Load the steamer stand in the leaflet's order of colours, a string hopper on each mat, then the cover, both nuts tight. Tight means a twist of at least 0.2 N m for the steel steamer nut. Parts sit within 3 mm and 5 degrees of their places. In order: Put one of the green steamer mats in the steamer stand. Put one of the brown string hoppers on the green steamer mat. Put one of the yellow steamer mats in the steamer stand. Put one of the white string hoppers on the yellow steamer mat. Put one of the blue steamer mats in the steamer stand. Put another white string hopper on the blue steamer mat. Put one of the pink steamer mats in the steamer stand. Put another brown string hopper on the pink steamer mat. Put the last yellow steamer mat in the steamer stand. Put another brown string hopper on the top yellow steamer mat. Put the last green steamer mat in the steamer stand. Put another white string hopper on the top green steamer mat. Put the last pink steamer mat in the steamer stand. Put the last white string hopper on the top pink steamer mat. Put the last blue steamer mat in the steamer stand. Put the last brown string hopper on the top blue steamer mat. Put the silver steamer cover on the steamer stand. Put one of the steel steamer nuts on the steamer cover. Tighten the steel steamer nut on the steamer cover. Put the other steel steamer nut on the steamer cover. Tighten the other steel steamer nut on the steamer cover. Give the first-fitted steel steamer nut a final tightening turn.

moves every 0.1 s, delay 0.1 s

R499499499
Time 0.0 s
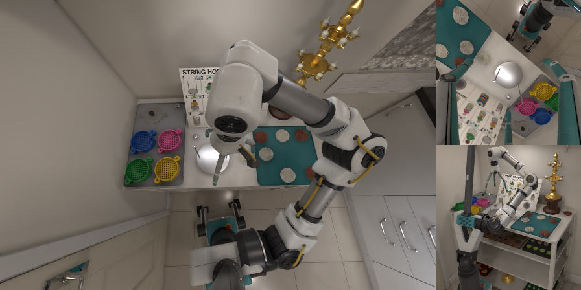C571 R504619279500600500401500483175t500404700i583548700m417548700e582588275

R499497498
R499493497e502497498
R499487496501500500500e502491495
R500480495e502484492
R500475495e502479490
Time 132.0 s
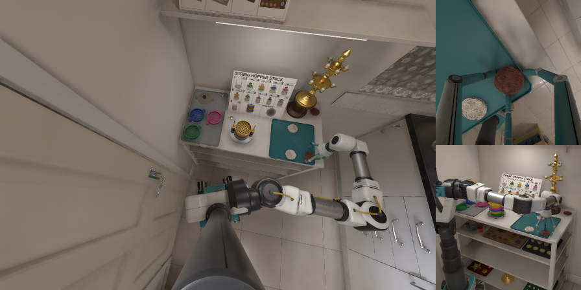C571 R658751314500600500520500402071t500461699i540523699m465520699e637655229

hold
Rt500506499
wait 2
R499491500
R497482500e500503500
R490470503500499500500
R480463506500498500500i495498499m509494498
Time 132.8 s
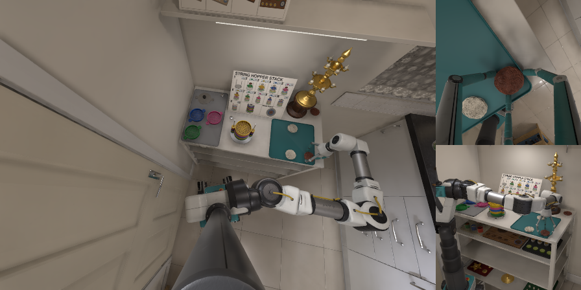C571 R658749314500600500521500402068t500462699i537521699m466520700e637655229

R465461512500495500500t500506500i496498500m506495499
R452463518500493500500t500496501i503502501m494503501
R443465521500491500500t500493501m492505502e504499517
R448471519500492500500
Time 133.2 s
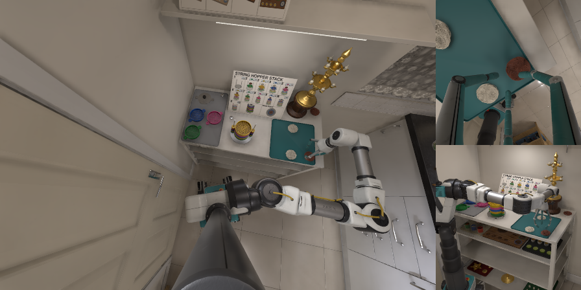C571 R649737318500600500525500403052t500467699i530517699m473515698e637654229

R465481512
hold
R494496501
hold
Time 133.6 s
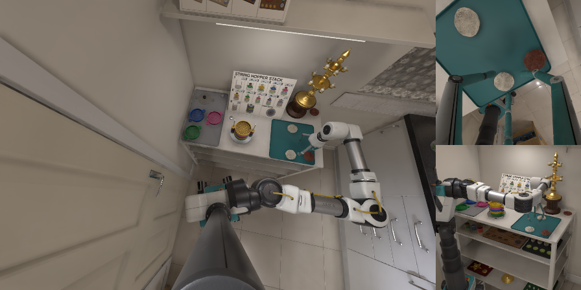C571 R636732323501600500531500405065t500461699i533519699m467519700e638655233

hold
R506503497500501500500t500496500i504502500m496502500e499508498
R515509494500502500500t500492500i508504500m493504500e499508497
R529517489500504500500e498507492
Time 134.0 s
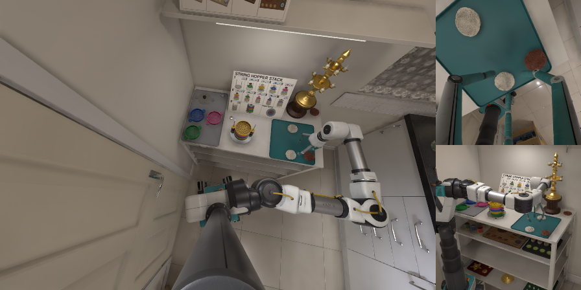C571 R637731322500600500531500405070t500458699i535520699m465521700e638654233

R540523486500506500500e498505491
R548529483500507500500i501501500
R550531483500507500500
R542528485500506500500
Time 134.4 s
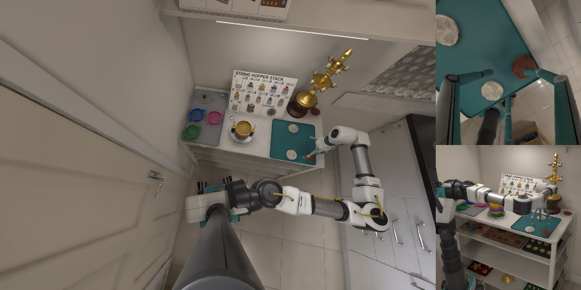C571 R650737318500600500525500403081t500453699i540523699m460523700e638655229

R530522489
R516513493500503499500
hold
hold
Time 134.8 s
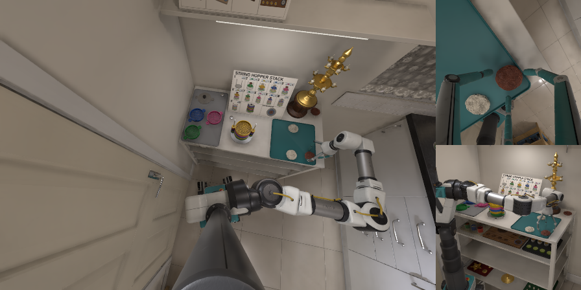C571 R659744314499600500520500402081t500453699i540523699m460523700e637655229

hold
R499499499
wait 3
R498501500
R498503500
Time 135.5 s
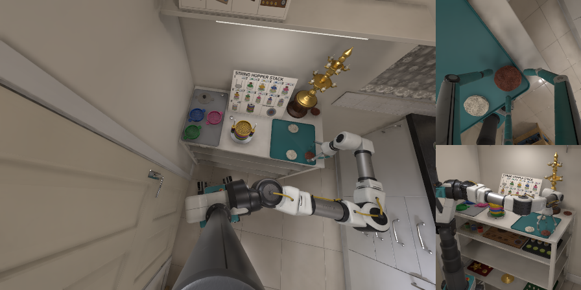C571 R660745314500600500520500402081t500453699i540523699m460523700e637655229

R498504500
R498505500e501505503
R498505500
R498505499
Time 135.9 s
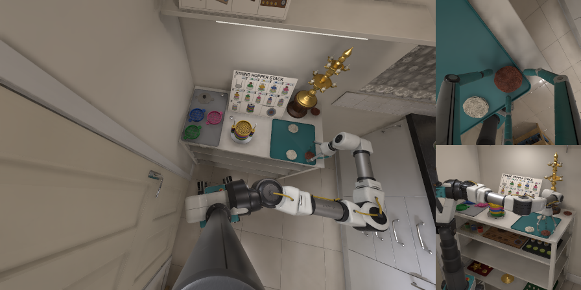C571 R659747314500600500520500402081t500453699i540523699m460523700e637656229

R499505499
R499505500
R499505500
R499505500
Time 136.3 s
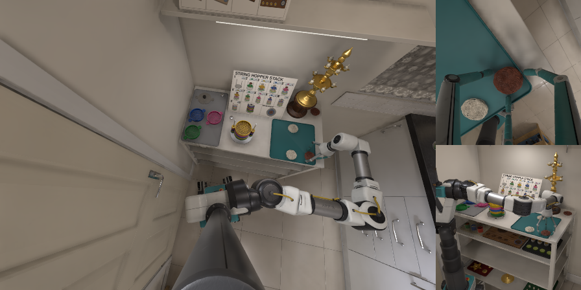C571 R659749315500600500520500402081t500453699i540523699m460523700e637657229

R499505500
R499498499m499500500
hold
hold
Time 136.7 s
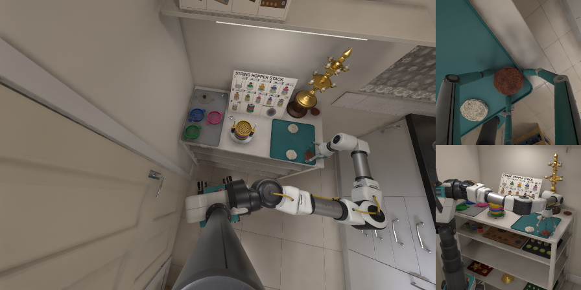C571 R660750315499600500520500402081t500453699i541523699m460523699e638657230

hold
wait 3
Rt500503500i498499500m502499500
Rt500505500i496498500m504498500
Rt500505500i496498500
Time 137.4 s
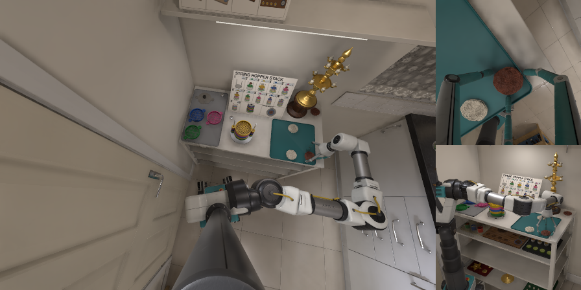C571 R660750314500600500520500402080t500454699i540523699m460523699e637656229

Rt500505500i499500500m504497500
Rt500502500i497498500m502498500
Rt500505499i491495499m508496499
Rt500506499i489494498m509495498
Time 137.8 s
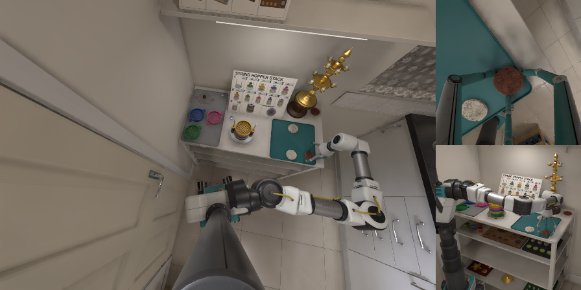C571 R660750314500600500520500402073t500459699i539522700m463521700e637656229

hold
Rm508495499
Ri491495499
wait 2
R498490500
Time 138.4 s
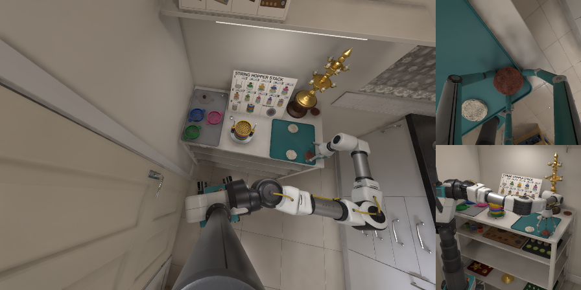C571 R659750314500600500520500402071t500460699i538522699m464521699e637656229

R497481500
R489470503500498500500
R479463507500497500500t500508499i492496499m510493498e500497500
R464462513500494500500t500507500m506495500e501498504
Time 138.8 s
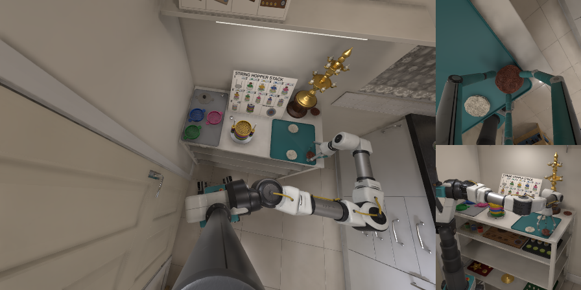C571 R659745315500600500520500402060t500463699i530517698m469519699e637656229

R451463517500493500500t500496501i505503501m494503501e502499510
R442465521500491500500e504499516
R448471518499492500500
R465481512
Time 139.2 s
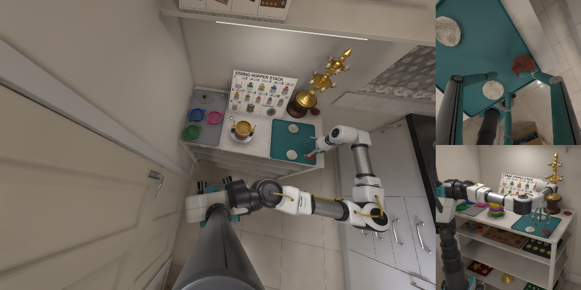C571 R645734320500600500527500404061t500463699i532519699m468518699e637655230

hold
hold
hold
hold
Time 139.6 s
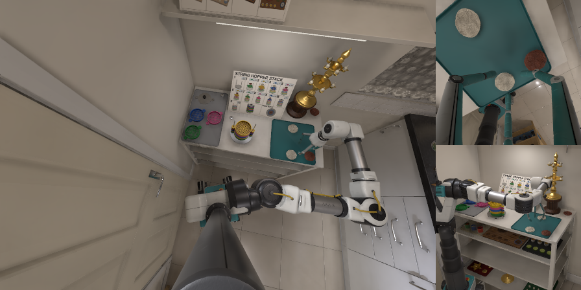C571 R637731323500600500532500405065t500462699i533519699m466519699e638656234

R506503497500501500500t500496500i504502500m497502500
R514508494500502500500t500491500i507504500m493504500
R528517489500504500500
R540525485500506500500t500496500
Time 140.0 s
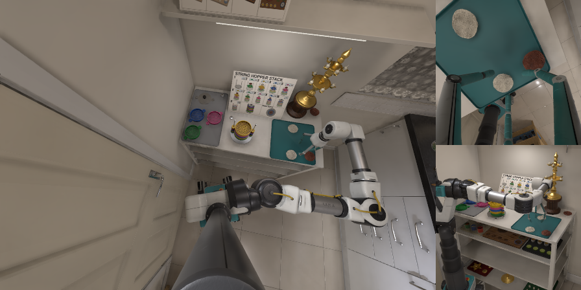C571 R640732322500600500530500405076t500455699i538522699m462522699e638656233

R548530482500507500500
R549531482501507500500e499506493
R541527484501506499500e500507496
R529522488501505499500e500507499
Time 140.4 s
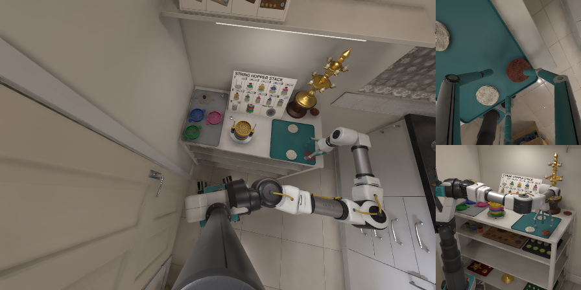C571 R655742317499600499523500403080t500453699i540523699m460523699e637655231

R516513493e501504501
Re500502502
hold
hold
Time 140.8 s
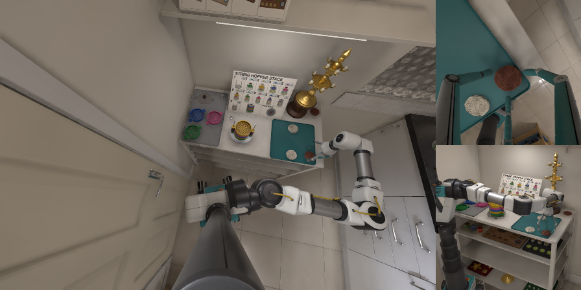C571 R660746315500600500520500402081t500453699i540523699m460523699e637657229

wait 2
R498501500
R498503500
R498504500
R498505500
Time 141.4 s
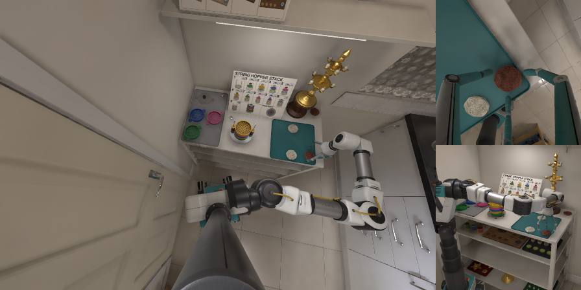C571 R660747315500600500520500402081t500453699i540523699m460523699e637657229

R498505500
R498505499
R498505499
R499505499
